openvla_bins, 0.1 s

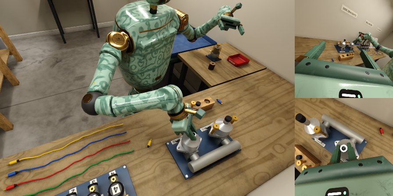R 182 145 615, 54 70 47, -34 69 -64, 21. L 473 -380 868, -12 77 -62, -98 -20 -7, 110. Base. Camera 701, 3 -68 -74

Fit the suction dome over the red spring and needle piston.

127 125 125 128 128 128 97 128 128 128 128 128 128 255 128 128 128
